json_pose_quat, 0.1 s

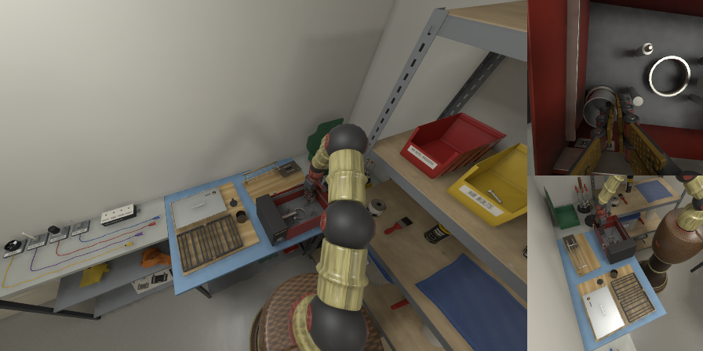R 606 -285 74, 0 0 -100, -29 96 0, 3. Base. Camera 55 164 1050, 62 -19 -76, -29 -96 0
{"arm": {"position": [0.606, -0.285, 0.074], "rotation": [0.001, 0.145, -0.989, 0.000], "gripper": 0.003}, "base": [0.000, 0.000, 0.000]}

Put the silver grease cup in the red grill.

{"arm": {"rotation": [0.001, 0.145, -0.989, -0.001], "gripper": 0.019}}
